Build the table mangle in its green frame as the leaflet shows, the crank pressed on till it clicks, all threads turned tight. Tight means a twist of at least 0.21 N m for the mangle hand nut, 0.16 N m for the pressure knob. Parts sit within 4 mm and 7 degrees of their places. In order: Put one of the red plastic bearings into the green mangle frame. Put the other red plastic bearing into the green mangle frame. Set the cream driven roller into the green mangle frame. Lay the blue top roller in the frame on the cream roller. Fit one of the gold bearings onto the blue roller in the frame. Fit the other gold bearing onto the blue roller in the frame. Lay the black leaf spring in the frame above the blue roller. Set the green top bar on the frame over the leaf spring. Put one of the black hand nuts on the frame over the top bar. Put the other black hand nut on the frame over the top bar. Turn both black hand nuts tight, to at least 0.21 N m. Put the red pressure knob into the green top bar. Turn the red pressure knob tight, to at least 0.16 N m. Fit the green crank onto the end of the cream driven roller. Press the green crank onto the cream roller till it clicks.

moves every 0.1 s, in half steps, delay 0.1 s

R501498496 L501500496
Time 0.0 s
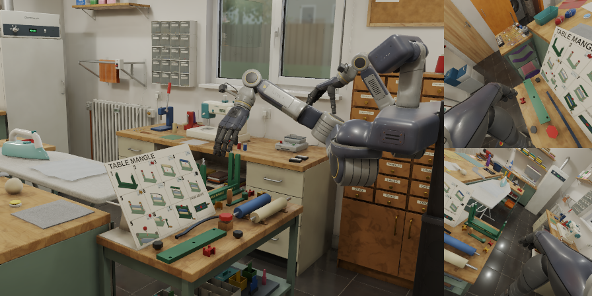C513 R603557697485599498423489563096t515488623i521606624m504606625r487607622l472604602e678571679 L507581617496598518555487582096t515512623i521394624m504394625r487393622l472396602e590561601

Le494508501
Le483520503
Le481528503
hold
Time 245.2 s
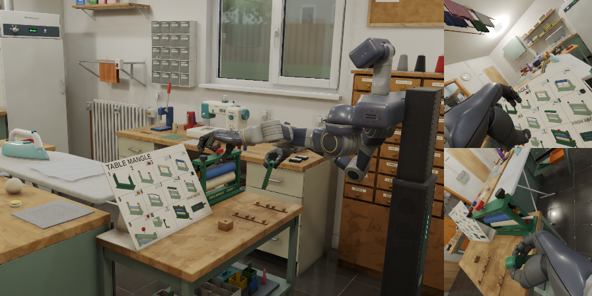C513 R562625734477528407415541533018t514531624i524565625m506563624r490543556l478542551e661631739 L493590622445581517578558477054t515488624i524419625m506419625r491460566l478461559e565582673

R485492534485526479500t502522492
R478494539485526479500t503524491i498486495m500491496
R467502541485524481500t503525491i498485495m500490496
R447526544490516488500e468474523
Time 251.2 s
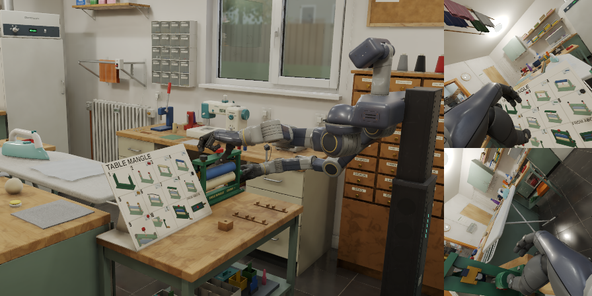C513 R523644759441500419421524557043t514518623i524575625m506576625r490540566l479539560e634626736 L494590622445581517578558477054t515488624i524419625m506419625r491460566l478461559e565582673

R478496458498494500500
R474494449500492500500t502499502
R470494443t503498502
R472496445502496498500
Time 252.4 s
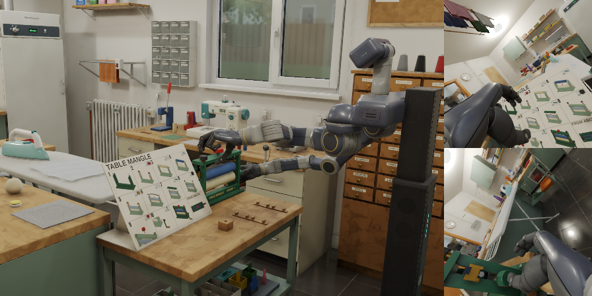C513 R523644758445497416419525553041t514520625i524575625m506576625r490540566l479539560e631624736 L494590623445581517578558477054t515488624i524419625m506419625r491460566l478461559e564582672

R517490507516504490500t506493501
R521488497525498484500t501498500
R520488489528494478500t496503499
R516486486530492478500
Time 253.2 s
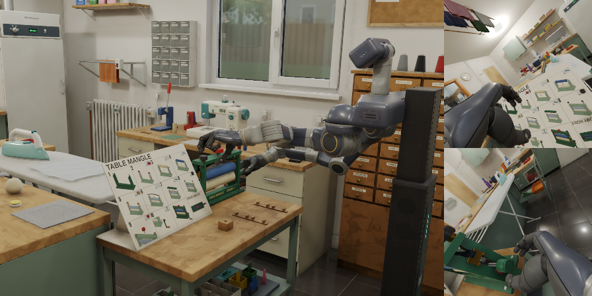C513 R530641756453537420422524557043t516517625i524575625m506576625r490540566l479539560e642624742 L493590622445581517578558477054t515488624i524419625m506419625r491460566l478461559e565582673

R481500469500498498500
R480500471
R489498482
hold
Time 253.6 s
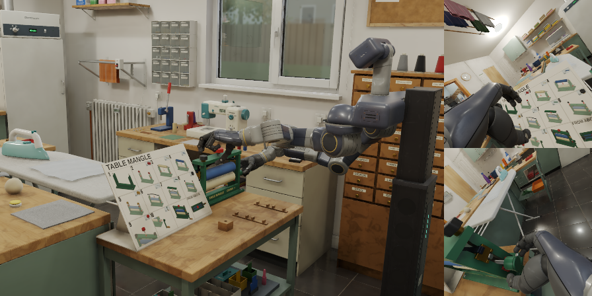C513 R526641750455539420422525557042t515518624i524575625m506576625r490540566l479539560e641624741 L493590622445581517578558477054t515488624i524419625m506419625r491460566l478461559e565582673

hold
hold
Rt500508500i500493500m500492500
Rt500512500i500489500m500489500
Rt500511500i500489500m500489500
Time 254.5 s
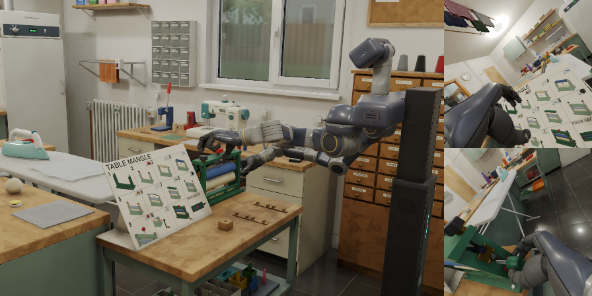C513 R526641749455539420422525557023t515528624i524566625m506566625r490540566l479539559e640624741 L494590622445581517578558477054t515488624i524419625m506419625r491460566l478461559e565582673

Rr500500497
R504498503t503531487i498485495m499485494r500500497l501501498
R505498507r500500497l501501498
R508498511i498484495r500500497l501501498
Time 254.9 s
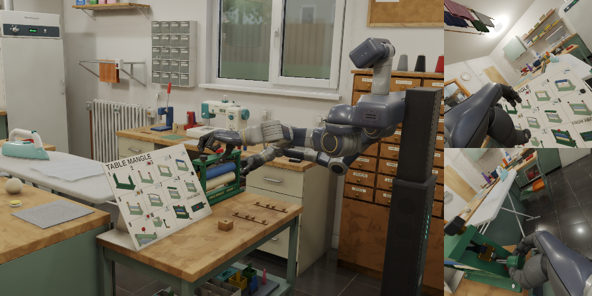C513 R526641749455539420421525557019t516531623i523565624m507565624r490540562l479540556e641625741 L493590622445581517578558477054t515488624i524419625m506419625r491460566l478461559e565582673

R510498514r500500497l500500498
R512498514
Rr500501498l500500498
R508498511
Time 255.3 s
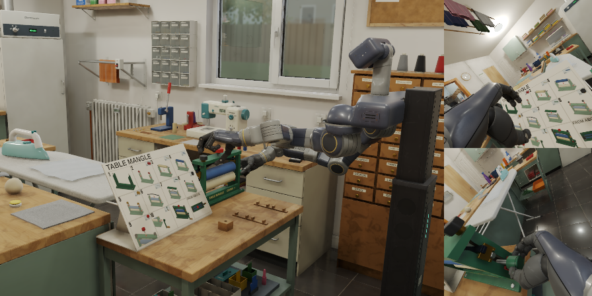C513 R526641750455539420421525556019t516531624i524565625m506565625r491540559l479540553e641624741 L493590622445582517578558477054t515488624i524419625m506419625r491460566l478461559e565582673

hold
Rt502530487m500484493r499501499l500501499
Rt501516495i499492498m500492497r500500499
Rt500499500i500499500m499500500r500499500l500500501
Rt500499500i500501500m499501500r500499501l500499501
Rt500498500i500503500m500503500r500500501
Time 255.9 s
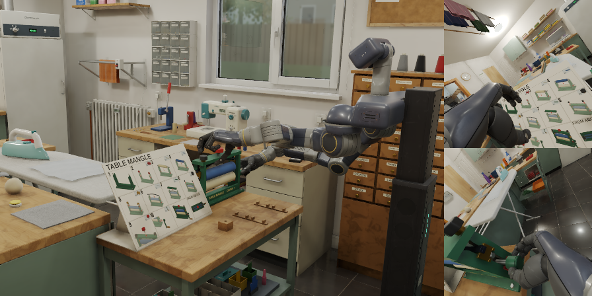C513 R527641751455539420421525557021t517529624i524565625m506566625r490540557l478541552e641624741 L493590622445582517578558477054t515488624i524419625m506419625r491460566l478461559e565582673

Rt499498500i500504500m500504500
Rt499492500i500508500m500508500r500500502l501500501
Rt499489500i500507500m500507500r500500504l501498503
Rt499491500
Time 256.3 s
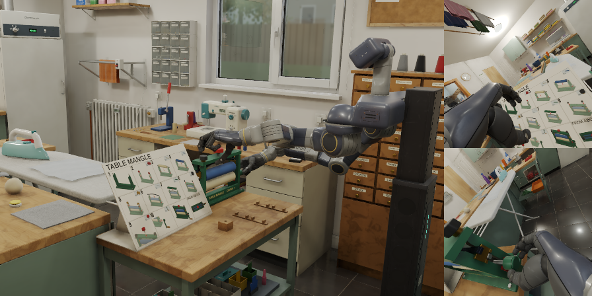C513 R528641752454539420422525557033t516524624i524572625m506572625r490540559l479540553e641624742 L494590622445581517578558477054t515488624i524419625m506419625r491460566l478461559e565582673

Rt499496500i499503500r500500502l500498503
Rm501501500r500500502l500500502
R513498510l500500502
R530496531r500500502e516494513
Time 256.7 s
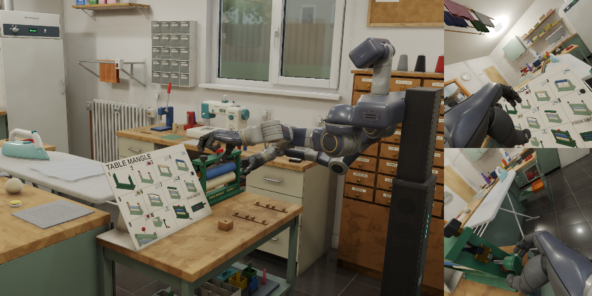C513 R528641752455539420421525557043t515517624i523576625m506575625r491540563l479538557e641624742 L493590622445581517578558477054t515488624i524419625m506419625r491460566l478461559e565582673

R554480533r500500502l500500502e536500514
R575454514e556512505
R586436491502502500500r499500502e565520496
R589428477504502501500l500501501
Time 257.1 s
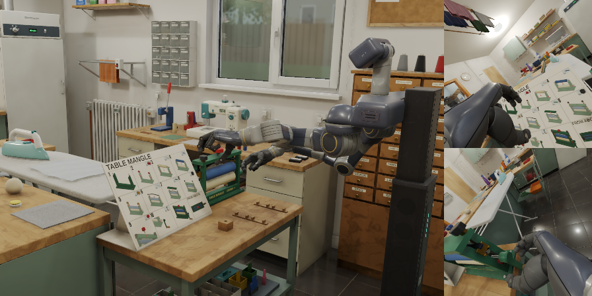C513 R540634757454540421422524558043t515517624i523576625m507576625r491540565l478538559e649625743 L493590622445581517578558477054t515488624i524419625m506419625r491460566l478461559e565582673

R575434473510506498500
R553448474521516495500
R535458473527522494500
R529460472531522495500
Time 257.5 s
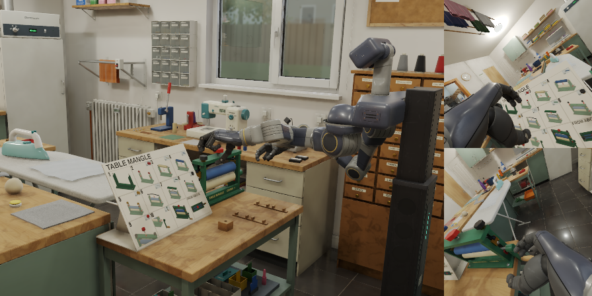C513 R554622752448549430428519567043t515517624i523576625m507576625r490540566l478539560e662630740 L494590622445581517578558477054t515488624i524419625m506419625r491460566l478461559e565582673

R529462472531522495500
R529462472530522492500
R528462474530522492500
R526464474531522495500
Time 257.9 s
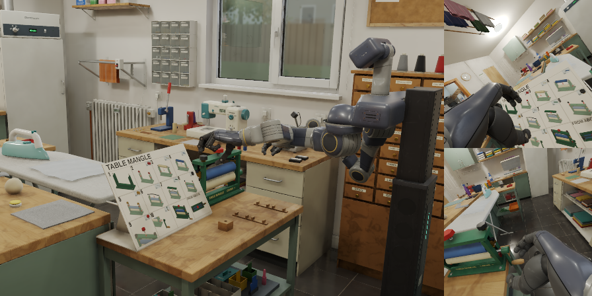C513 R560615748441566454442505581043t515517624i523576625m507576625r490540566l478539560e665632738 L494590622445581517578558477054t515488624i524419625m506419625r491460566l478461559e565582673

R520472479525518496500e496494510
R510486489e498492510
Re499496504
R502500500500500500500
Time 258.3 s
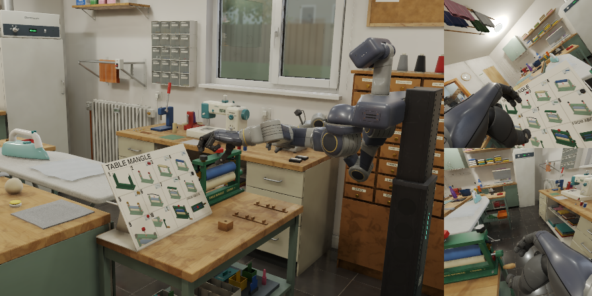C513 R563611745438572470451494587043t515517624i523576625m507576625r490540566l478539560e665631739 L493590622445581517578558477054t515488624i524419625m506419625r491460566l478461559e565582673

hold
hold
hold
hold
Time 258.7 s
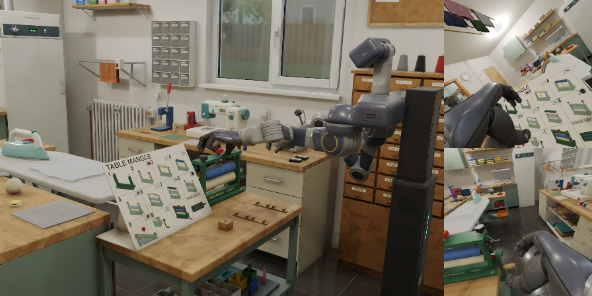C513 R563611745438572470451494587043t515517624i523576625m507576625r490540566l478539560e665631739 L493590622445581517578558477054t515488624i524419625m506419625r491460566l478461559e565582673

hold
hold
hold
hold
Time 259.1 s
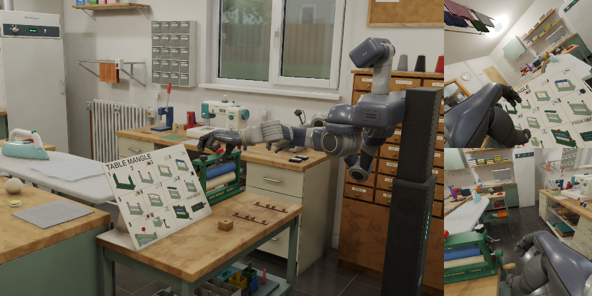C513 R563611745438572470451494587043t515517624i523576625m507576625r490540566l478539560e665631739 L493590622445581517578558477054t515488624i524419625m506419625r491460566l478461559e565582673

done
